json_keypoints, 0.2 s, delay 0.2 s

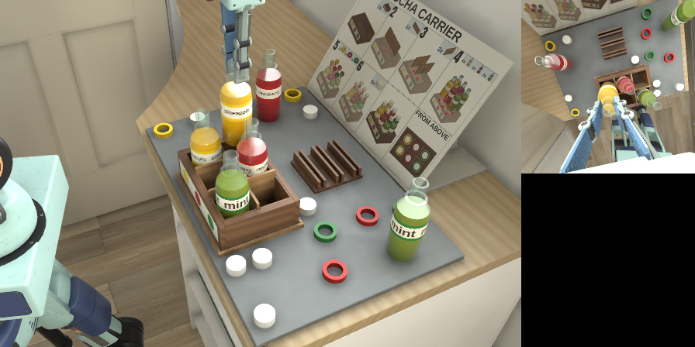R 411 222 264, -1 0 -100, 32 -95 0, 25. Base. Camera 355 -557 738, 9 73 -68, 99 -12 0
{"arm": {"points": [412.3, 221.5, 383.8, 404.2, 243.0, 263.9, 418.5, 200.2, 263.7]}, "base": [0.0, 0.0, 0.000]}

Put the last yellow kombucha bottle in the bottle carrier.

{"arm": {"points": [411.5, 220.7, 366.1, 405.4, 236.0, 246.1, 415.5, 205.8, 246.0]}}
